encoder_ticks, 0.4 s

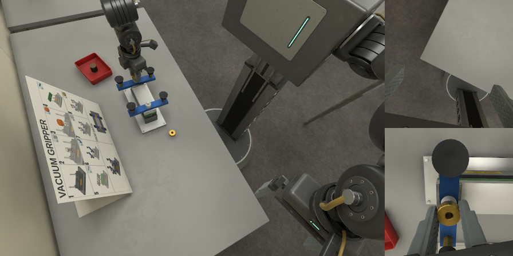R joints 92 45 -110 118 -73 -8 163, 440 -302 149, 0 0 -100, 3 100 0, 26. L joints 138 33 -133 95 -74 37 141, 532 342 434, 0 0 -100, 0 -100 0, 110. Torso joints 842. Base. Camera 714 206 840, -38 -25 -89, -73 67 12
3091,2561,799,3388,1217,1962,3903,26,3613,2426,532,3124,1203,2469,3657,110,842,0,0,2048

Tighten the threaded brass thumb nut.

3102,2560,787,3390,1226,1966,3485,37,3614,2426,532,3123,1202,2470,3656,110,841,0,0,2048
